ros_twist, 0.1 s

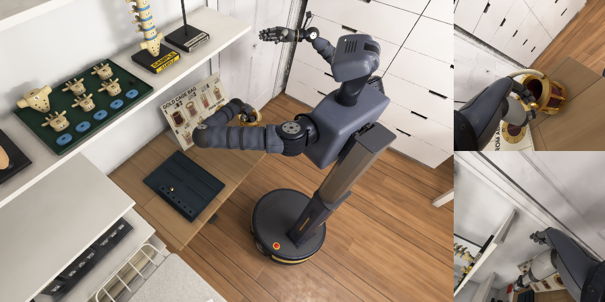R 601 -122 1340, 1 100 -4, 100 -1 -9, 96, tips 15 -12 123, 21 106 124, 4 106 125, -13 107 122, -28 104 102. L 477 101 984, 17 4 -98, -22 98 1, 14, tips 15 -32 124, 23 -60 125, 6 -61 125, -9 -41 57, -21 -41 52. Base. Camera -258 742 2058, 47 -33 -82, -57 -82 0

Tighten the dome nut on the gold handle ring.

right_twist: {linear: {x: 0.000, y: 0.000, z: 0.000}, angular: {x: 0.00, y: 0.00, z: 0.00}}
right_gripper: {position: 0.096}
right_thumb: {thumb_x: 0.000, thumb_y: 0.000, thumb_z: 0.000}
right_index: {index_x: 0.000, index_y: 0.000, index_z: 0.000}
right_middle: {middle_x: 0.000, middle_y: 0.000, middle_z: 0.000}
right_ring: {ring_x: 0.000, ring_y: 0.000, ring_z: 0.000}
right_little: {little_x: 0.000, little_y: 0.000, little_z: 0.000}
left_twist: {linear: {x: 0.006, y: 0.005, z: 0.000}, angular: {x: 0.01, y: -0.01, z: -1.10}}
left_gripper: {position: 0.001}
left_thumb: {thumb_x: 0.000, thumb_y: 0.000, thumb_z: 0.000}
left_index: {index_x: 0.000, index_y: 0.000, index_z: 0.000}
left_middle: {middle_x: 0.000, middle_y: 0.000, middle_z: 0.000}
left_ring: {ring_x: 0.000, ring_y: 0.000, ring_z: 0.000}
left_little: {little_x: 0.000, little_y: 0.000, little_z: 0.000}
cmd_vel: {linear: {x: 0.000, y: 0.000}, angular: {z: 0.00}}
